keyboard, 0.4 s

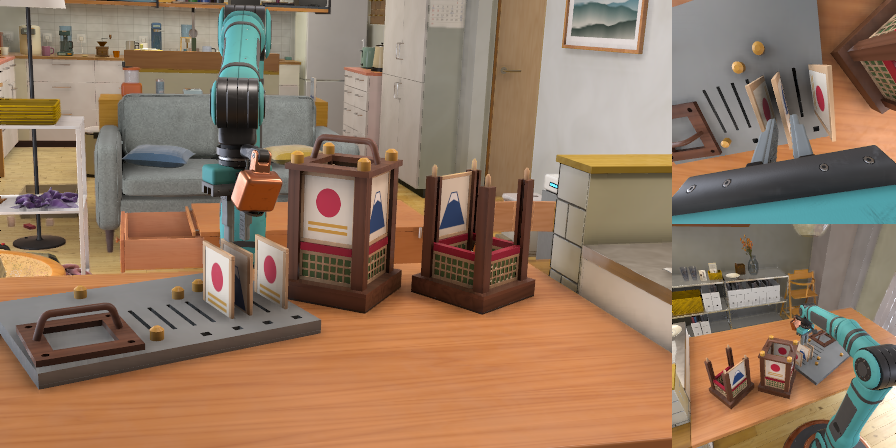R -158 364 1409, 0 100 0, 84 0 55, 18. Camera 519, 1 24 97, 100 -3 0

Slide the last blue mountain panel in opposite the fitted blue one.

> a1 f24
